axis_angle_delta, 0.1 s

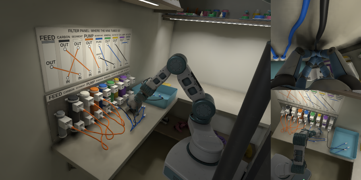R 659 -63 875, 66 -20 -72, 74 33 59, 3, tips 0 -14 156, 15 0 156, 0 8 153, -8 0 153. Base. Camera -102 664 1472, 64 -65 -40, -68 -72 8

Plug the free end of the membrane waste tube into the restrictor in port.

position: -0.1 -0.1 0.4; rotation: -0.58 0.73 -0.36 0.1; gripper: 0.0; thumb: 0.0 3.4 -2.6; index: -4.8 0.0 -4.5; middle: 0.0 -4.0 -3.9; ring: 4.0 0.0 -4.0
base: 0.0 0.0 0.0
